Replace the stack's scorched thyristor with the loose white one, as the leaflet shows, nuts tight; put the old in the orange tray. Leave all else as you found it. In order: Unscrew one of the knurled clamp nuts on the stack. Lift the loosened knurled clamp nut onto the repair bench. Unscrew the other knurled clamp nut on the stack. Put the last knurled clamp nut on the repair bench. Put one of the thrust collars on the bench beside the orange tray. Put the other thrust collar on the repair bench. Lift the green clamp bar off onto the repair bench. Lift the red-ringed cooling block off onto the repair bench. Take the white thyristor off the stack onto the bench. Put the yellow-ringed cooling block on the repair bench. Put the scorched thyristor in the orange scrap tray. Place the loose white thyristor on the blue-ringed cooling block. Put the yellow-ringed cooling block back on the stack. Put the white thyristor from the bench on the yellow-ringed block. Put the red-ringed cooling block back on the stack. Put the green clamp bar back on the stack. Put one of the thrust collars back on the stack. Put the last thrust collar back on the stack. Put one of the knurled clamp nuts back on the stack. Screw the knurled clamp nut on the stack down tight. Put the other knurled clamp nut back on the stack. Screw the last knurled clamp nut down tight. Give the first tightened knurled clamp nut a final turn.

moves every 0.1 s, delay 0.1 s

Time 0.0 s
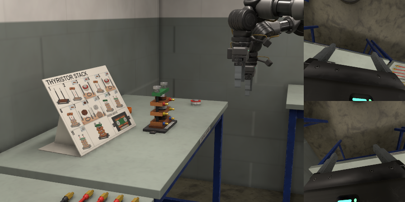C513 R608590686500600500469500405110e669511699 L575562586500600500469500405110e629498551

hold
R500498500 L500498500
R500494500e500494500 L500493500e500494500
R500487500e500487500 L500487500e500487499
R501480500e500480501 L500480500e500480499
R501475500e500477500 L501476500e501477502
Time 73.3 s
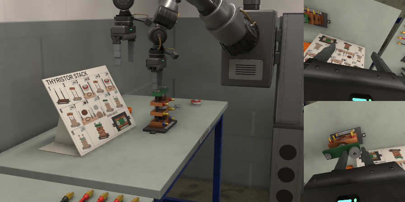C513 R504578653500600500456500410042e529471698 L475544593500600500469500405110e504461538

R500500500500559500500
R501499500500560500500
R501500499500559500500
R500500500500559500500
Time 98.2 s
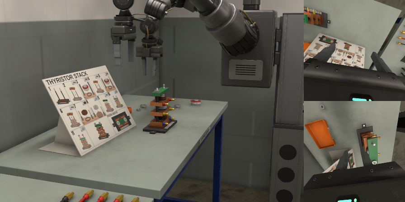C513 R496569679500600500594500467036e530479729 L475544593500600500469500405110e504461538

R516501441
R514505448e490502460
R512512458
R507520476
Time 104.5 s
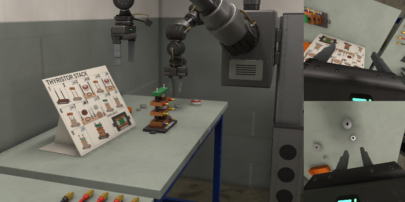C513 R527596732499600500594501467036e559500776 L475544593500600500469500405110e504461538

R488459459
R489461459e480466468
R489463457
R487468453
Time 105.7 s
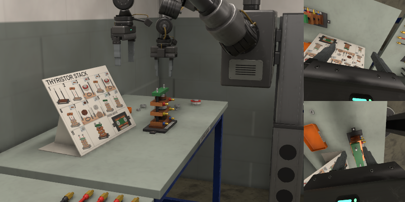C513 R511569675500600500594500467050e530478729 L475544592500600500469500405110e504461538

R493525476
R497530490
R499529498
R500524501
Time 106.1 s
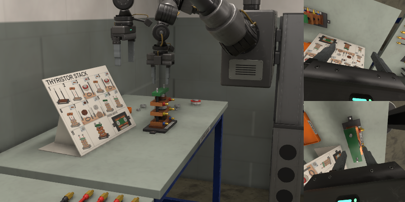C513 R507577663500600500594500467050e524484718 L475544592500600500469500405110e504461538

R500519500
R500511500
hold
hold
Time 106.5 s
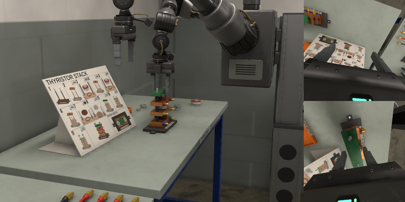C513 R507585663500600500594500467050e522490717 L475544593500600500469500405110e504461538

hold
R501500500500500500460
R501499500500500500460
R500499500500500500460
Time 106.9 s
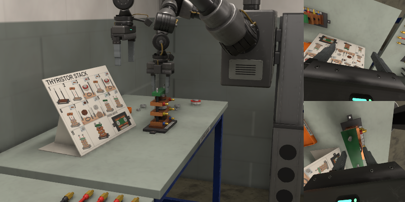C513 R507585664500600500594500467050e522490717 L475544593500600500469500405110e504461538

R500499500500500500460
R500500500500500500490
R500500500500500500490
R500500500500500500490
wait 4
R500493500
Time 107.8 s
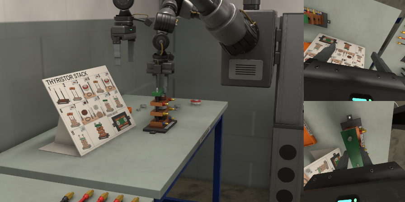C513 R507585663500600500594500467036e522490717 L475544593500600500469500405110e504461538

R500484500e505486500
R500470500e510476502
R499462502e513471504
R494464512
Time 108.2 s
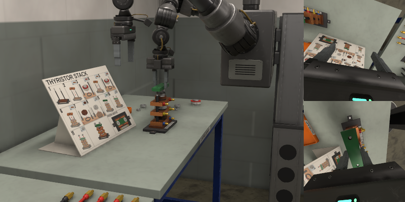C513 R507578663500600500594500467036e523486718 L475544593500600500469500405110e504461538

R488474523
R481485538
R475492549
R473497554
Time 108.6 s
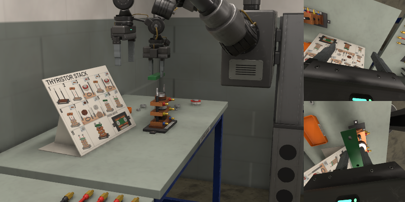C513 R502569674500600500594500467036e528479724 L475544592500600500469500405110e504461538

R473499553
R475501549500501501500
R478506542e505505517
R485521529e499513511
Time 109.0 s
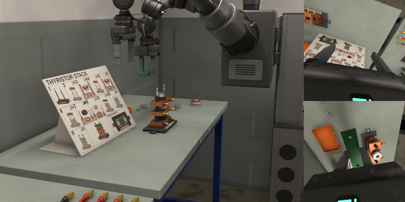C513 R491569694500600499594500466036e532480736 L475544593500600500469500405110e504461538

R493537514e492523505
R498551503e487533502
R500556500e486538501
R501558499e486540498
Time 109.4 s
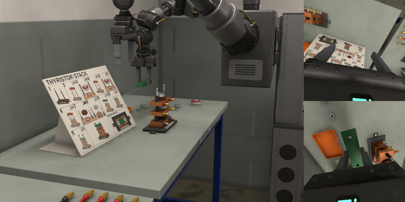C513 R488585700500600500594500466036e530488739 L475544593500600500469500405110e504461538

R501558499500500500500e487541496
R501558499e489541496
R501556499e491541496
R501546499e493534494
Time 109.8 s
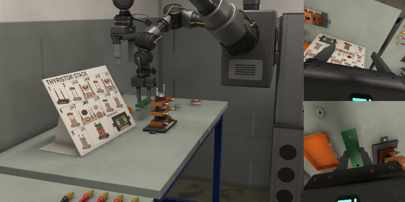C513 R488609700500600500594500466036e525505738 L475544593500600500469500405110e504461538

R501534498e495526495 Le500499500
R501521499e497516496 Le501499500
R501514499500500501514
hold
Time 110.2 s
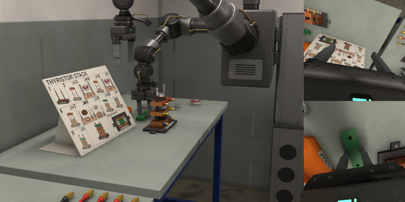C513 R488622700500600500594500466036e523516736 L475544593500600500469500405110e504461538

R500501499500500500500
hold
hold
hold
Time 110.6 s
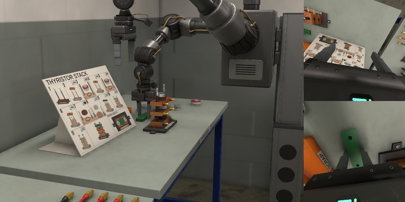C513 R488623700500600500594500466036e523517736 L475544593500600500469500405110e504461539

hold
R501500500
hold
hold
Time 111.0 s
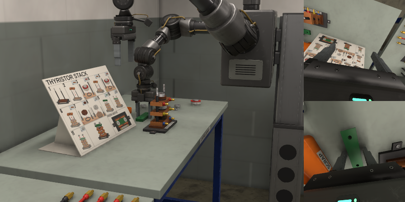C513 R488623699500600500594500466050e522517736 L475544592500600500469500405110e504461539

hold
hold
R500492500
R500481500
R499465500
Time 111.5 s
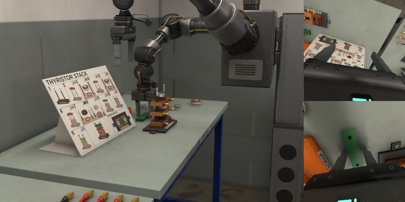C513 R489621699500600500594500466050e523517736 L475544593500600500469500405110e504461538

R500454500
R500446501e508459504
R500444500
R500442500
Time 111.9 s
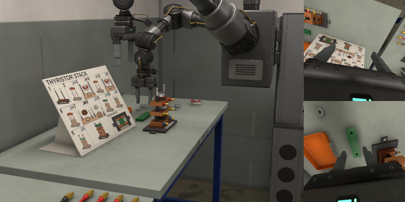C513 R488603700500600500594500466050e525505738 L475544593500600500469500405110e504461539

R500443500500500499520
R500443500
R501445499500500500500e513462496
R505456492
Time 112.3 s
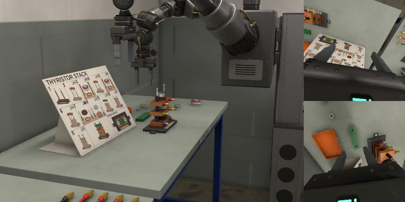C513 R488580700500600500594500466061e529489739 L475544593500600500469500405110e504461539

R510469482
R517484468
R521493457
R525500450
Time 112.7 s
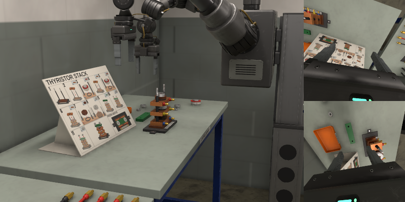C513 R493569691499600500594501466070e532480736 L475544593500600500469500405110e504461539

R526500448
R526501450e490497470
R525503453e491498469
R519514466500499499500
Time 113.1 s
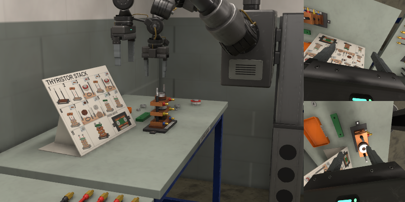C513 R503569671499600500594501466070e528479725 L475544593500600500469500405110e504461539

R512527479
R505541491
R501548497499500500500
R500544500
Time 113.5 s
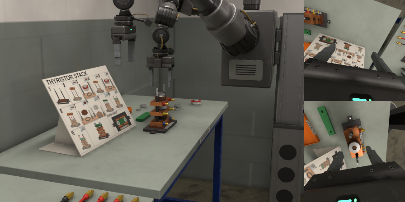C513 R507581663500600501594500467070e524485717 L475544592500600500469500405110e504461539

R500534500
R500523500e495515497
R501518500
R500510501
